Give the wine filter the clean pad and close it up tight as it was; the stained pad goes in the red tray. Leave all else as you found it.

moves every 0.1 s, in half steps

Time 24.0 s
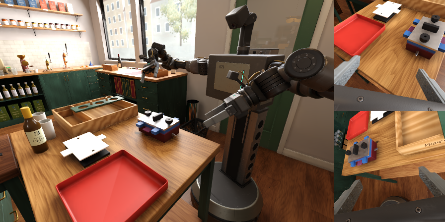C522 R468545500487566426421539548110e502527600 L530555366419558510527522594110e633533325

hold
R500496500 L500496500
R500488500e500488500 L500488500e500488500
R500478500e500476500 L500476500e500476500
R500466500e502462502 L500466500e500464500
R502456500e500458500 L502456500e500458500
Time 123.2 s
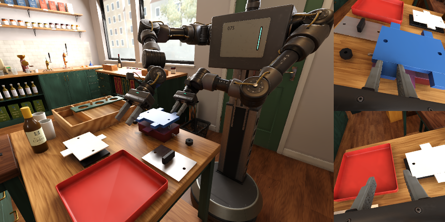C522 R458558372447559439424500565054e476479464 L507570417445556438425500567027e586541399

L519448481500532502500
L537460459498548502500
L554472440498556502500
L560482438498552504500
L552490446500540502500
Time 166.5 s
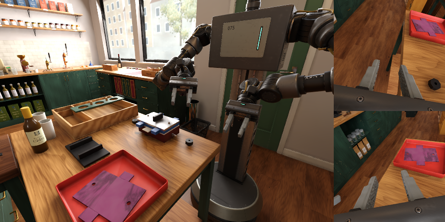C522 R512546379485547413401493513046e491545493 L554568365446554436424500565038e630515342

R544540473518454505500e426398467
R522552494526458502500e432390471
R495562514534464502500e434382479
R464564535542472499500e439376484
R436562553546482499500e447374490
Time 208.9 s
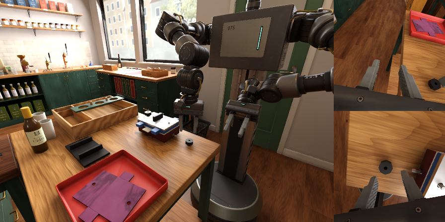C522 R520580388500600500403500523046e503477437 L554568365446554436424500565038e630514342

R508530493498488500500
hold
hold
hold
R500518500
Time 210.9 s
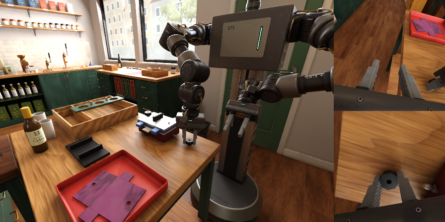C522 R521591387500600500402500519030e506487435 L554568365445554436424500565038e630514342

R489442509500474500500
R473428520502440500500
R460426529502410500500e462426529
R452434535500394500500e456434537
R450446536500390500500e459446539
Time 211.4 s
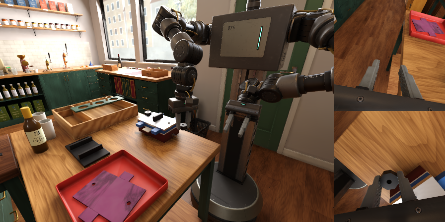C522 R513575393500600500409500458030e498472441 L554568365445554436424500565038e630514342

R450456536500388500500e461460539
R450464536502388500500e461470541
R452474535502390500500e463482539
R458490531502404500500e470490532
R467508522500426500500e476506524
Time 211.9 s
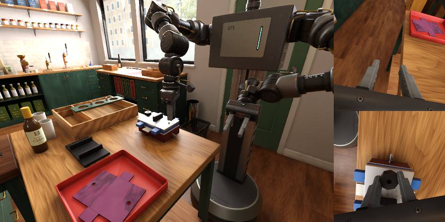C522 R502569401500600500475500403030e489465450 L554568365445554436424500565038e630514342

R481516515500454500500e485514513
R490512507e490514507
R498504502500494500500
R502500500
hold
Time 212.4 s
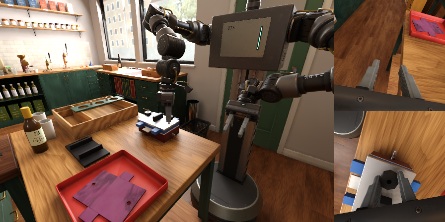C522 R500571402500600500489500401030e487467452 L554568365445554436424500565038e630514342

R500500500
R498504500
R498510500
R500514500
R500514500
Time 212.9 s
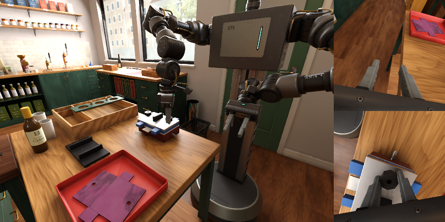C522 R500573402500600500489500401030e487468452 L554568365445554436424500565038e630514342

R500508500
hold
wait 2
R500502500500502502500
R500502500500510502500
R500502500500526500500
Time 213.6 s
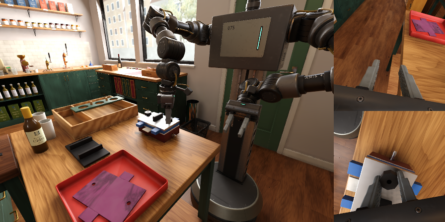C522 R500573402500600500487500401030e487469451 L554568365445554436424500565038e630514342

R500502500500564500500
R500502500500600502500
R500502500500622500500
R500502500500628500500
R500502500500628500500
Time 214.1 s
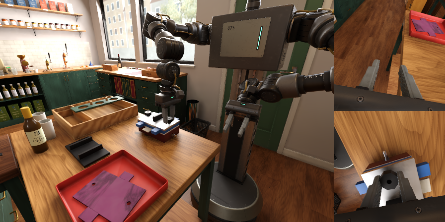C522 R500573402500600500421500439030e485474454 L554568365445554436424500565038e630514342

R500502500500628500500
R500502500500628500500
R500502498500628500500e496518502
R500502498500628500500e502506502
R498502498500628500500e500500498
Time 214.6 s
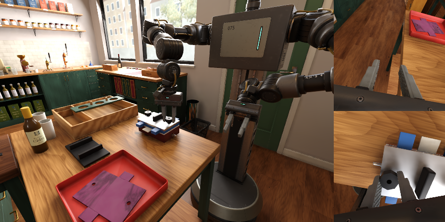C522 R500573402500600500404500529030e483480455 L554568365445554436424500565038e630514342

R498502498500628500500e498502498
R498502498500628500500e500500498
R498502500500628500500e500500500
R498502500500628500500e500500500
R498502500500626500500e498504498
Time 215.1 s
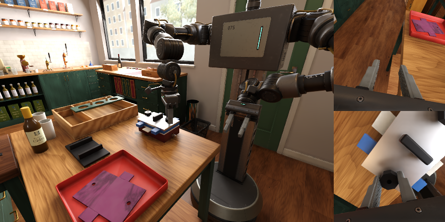C522 R500573402500600500490500599030e483480455 L554568365445554436424500565038e630514342

R498502500500626500500e500498498
R498502502500626500500
R498502502500628500500e498502500
R498502502500628500500e498504500
R498502502500626500500e500494498
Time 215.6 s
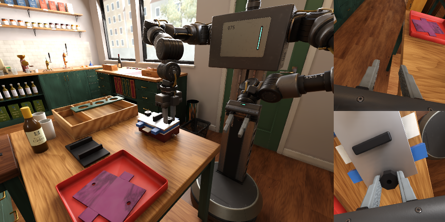C522 R500573401500600500582500557030e483480455 L554568365445554436424500565038e630514342

R498502504500626500500e498502502
R500502504500626500500e498498500
R500502504500626500500
R500502504500618500500e496516504
R500502504500580500500
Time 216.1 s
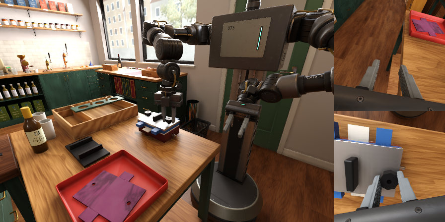C522 R500573401500600500590500457030e483481455 L554568365446554436424500565038e630514342

hold
hold
hold
R500500502500500500500
hold
hold
hold
R500500500500500500500
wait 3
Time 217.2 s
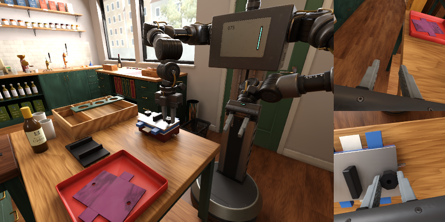C522 R500573401500600500582500443030e483482455 L554568365445554436424500565038e630514342

R500500502500500500510
R500500502500498500500
R502502504500496500500
R502502502500488500500
R502500502500472500500
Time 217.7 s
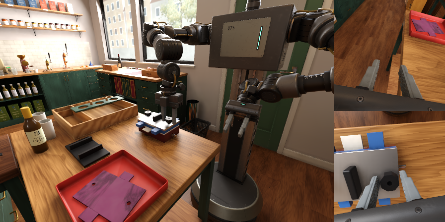C522 R500574402500600500585500448040e483482455 L554568365445554436424500565038e630514342

R500500500500438500500
R500500500500404500500
R500500500500382500500e507468491
R500498500500376500500
R500498500500376500500
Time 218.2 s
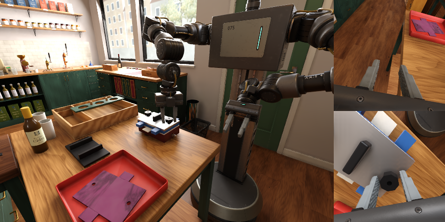C522 R500574402500600500595500530040e484477454 L554568365445554436424500565038e630514342

R500498500500378500500
R500498500500378500500
R500500500500376500500e513466489
R500500500500376500500
R500498500500376500500e510474493
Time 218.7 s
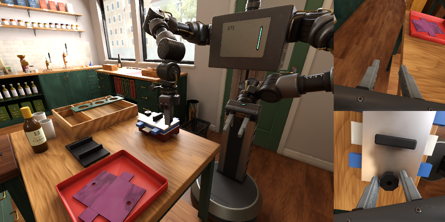C522 R500574402500600500523500597040e487470452 L554568365445554436424500565038e630514342

R502498500500376500500e504488498
R500500502500376500500e498500502
R498500500500378500500e494508504
R498500500500378500500
R500500500500378500500e500500500
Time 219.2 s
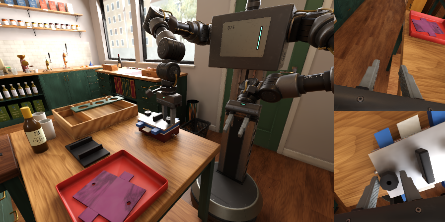C522 R500574402500600500428500569040e487469451 L554568365446554436424500565038e630514342

R502500500500376500500e500500500
R502500500500376500500e498502502
R500498500500376500500e498500502
R500500502500376500500
R500498500500378500500e498500502
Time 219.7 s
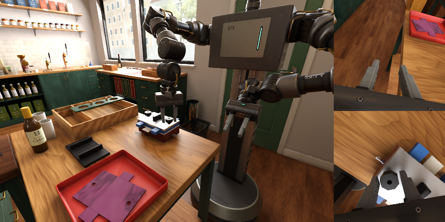C522 R500574402500600500404500472040e487469451 L554568365445554436424500565038e630515342

R500500500500378500500e500500500
R500500500500378500500e496506502
R500500500500376500500e500500500
R500500500500376500500e500498500
R500500502500376500500
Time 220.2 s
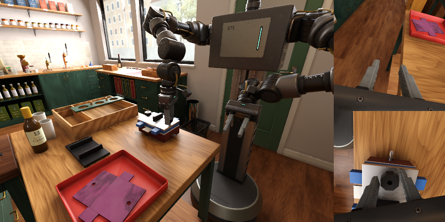C522 R500574402500600500475500403040e487469451 L554568365446554436424500565038e630515342

R500498500500386500500
R500498500502424500500
R500498500502466500500
R500500500
hold
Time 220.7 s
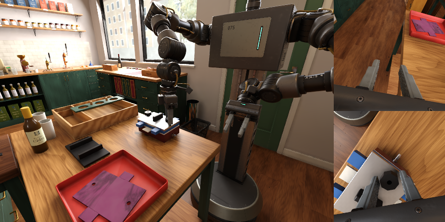C522 R500573402500600500519500402040e489466450 L554568365445554436424500565038e630514342

hold
R500500500500502500460
hold
R502500500500512500500
R500500502500526500500
